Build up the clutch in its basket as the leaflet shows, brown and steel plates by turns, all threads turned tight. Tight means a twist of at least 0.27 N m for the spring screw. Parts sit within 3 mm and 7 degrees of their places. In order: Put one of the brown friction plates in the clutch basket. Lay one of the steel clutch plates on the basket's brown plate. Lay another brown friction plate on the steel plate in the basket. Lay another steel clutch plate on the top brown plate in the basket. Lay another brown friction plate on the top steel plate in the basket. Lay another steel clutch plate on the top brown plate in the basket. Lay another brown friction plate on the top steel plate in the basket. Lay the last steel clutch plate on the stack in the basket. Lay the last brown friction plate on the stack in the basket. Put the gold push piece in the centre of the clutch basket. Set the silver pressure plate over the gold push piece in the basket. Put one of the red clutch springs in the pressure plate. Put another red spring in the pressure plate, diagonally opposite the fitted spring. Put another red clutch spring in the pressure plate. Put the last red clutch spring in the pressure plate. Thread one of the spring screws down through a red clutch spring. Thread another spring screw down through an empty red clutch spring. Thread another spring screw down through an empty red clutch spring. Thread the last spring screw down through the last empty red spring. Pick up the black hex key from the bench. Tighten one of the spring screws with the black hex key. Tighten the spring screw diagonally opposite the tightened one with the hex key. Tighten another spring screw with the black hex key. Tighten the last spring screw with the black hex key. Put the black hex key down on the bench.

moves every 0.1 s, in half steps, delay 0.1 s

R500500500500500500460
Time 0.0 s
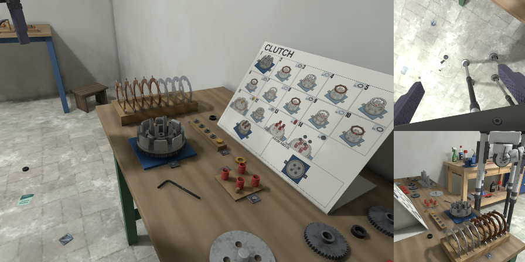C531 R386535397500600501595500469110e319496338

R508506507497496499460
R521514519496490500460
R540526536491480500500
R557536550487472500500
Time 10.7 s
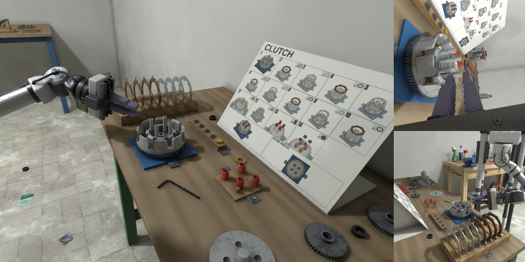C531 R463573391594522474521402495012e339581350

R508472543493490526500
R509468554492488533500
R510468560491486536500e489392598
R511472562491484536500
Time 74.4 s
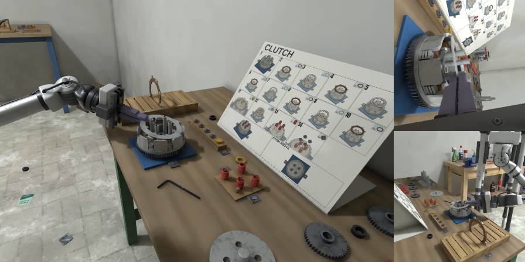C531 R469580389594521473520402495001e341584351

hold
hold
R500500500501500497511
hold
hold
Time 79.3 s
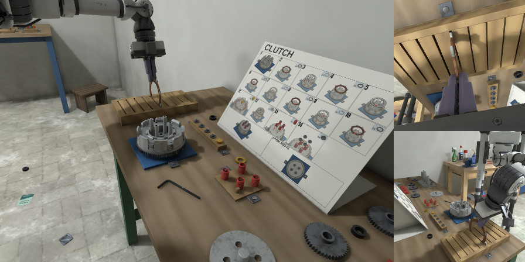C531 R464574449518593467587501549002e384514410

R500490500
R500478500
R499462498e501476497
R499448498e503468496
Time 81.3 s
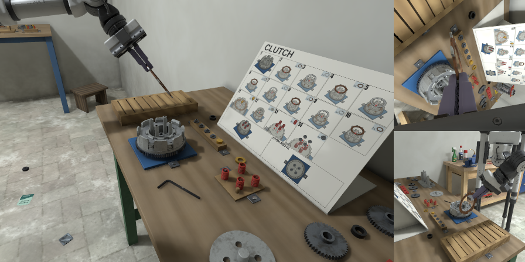C531 R468557419569569479573436525002e346528392

R505526444511510465500e460588453
R507526443513510464500e467594447
R504528442513510464500e472600440
R504528442513510464500e481606436
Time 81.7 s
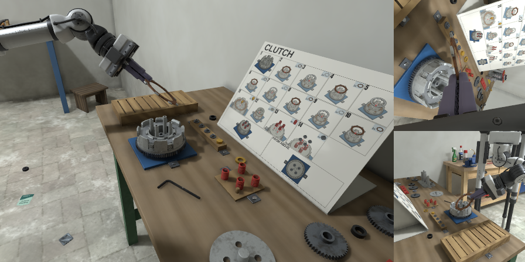C531 R469562408583552479555418513002e339547381

R504530442511512465500e487608430
R504530442511512465500e498608425
R502532441511512465500e504606415
R502532441511510465500e511600411
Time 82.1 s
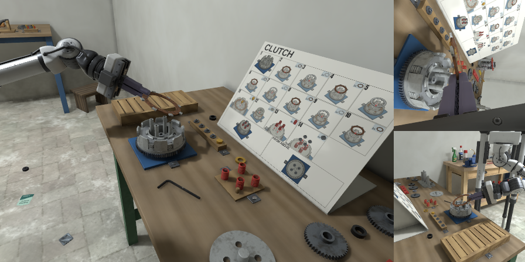C531 R469567396592532476534406502002e338569366

R502528452510508470500e513580424
R503520465507506479500
R500512482506504490500
R499506494503502496500
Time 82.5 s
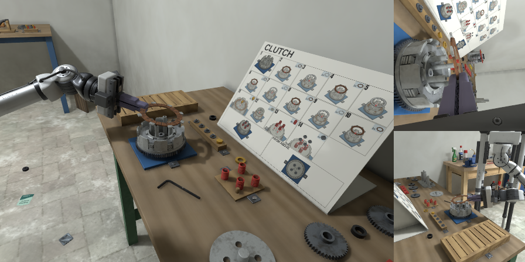C531 R470572389595519474518402496002e341581354

hold
R500500500
hold
R500504500
R500514500
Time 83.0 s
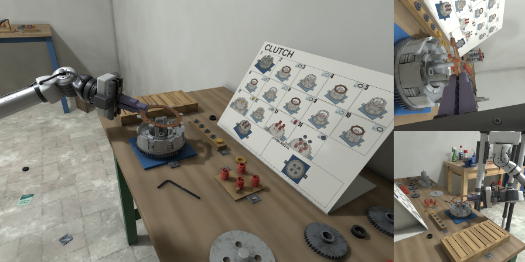C531 R470572388595519473518402495002e341582354

R500522500
R500528500
R500528500
R499526498
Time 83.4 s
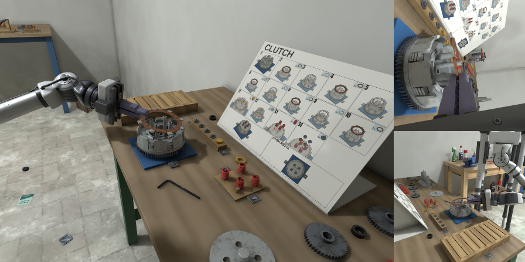C531 R470577388595519473518402496002e342584352

R500518500
R500514500
R500508500
hold
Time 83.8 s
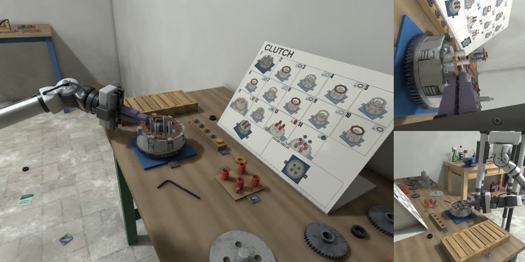C531 R470580388595519473518402496002e342585350

hold
hold
R500500500502500499510
hold
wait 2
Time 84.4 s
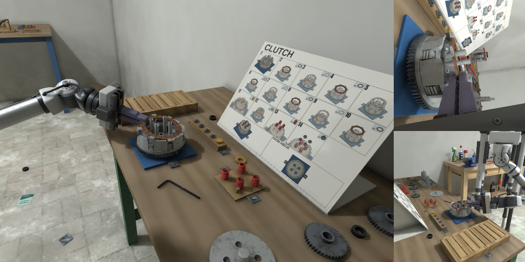C531 R470580388595519474518402495002e342585350

hold
hold
R496498502
R490498503
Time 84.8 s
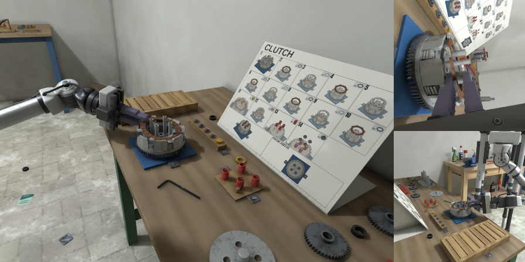C531 R469580388595519474518402495012e342585350

R482496505
R475496508
R472492507
R475492508
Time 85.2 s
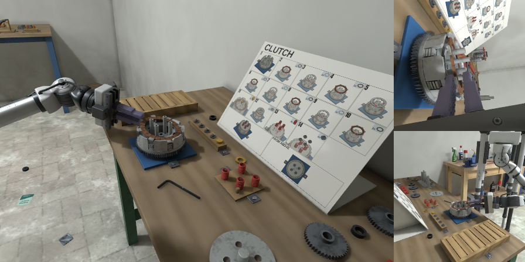C531 R465579390595519474518402495012e340584348

R488482504500500504500
R508470503500500509500
R529462499503498519500
R547466499504496529500e489418602
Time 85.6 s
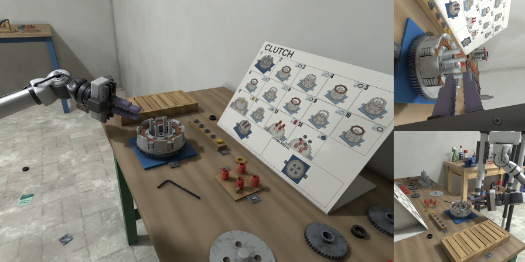C531 R466574390593525474524403494012e338579354

R558474500506494538500
R563482500505492540500
R561492501506492539500
R561498501506492538500
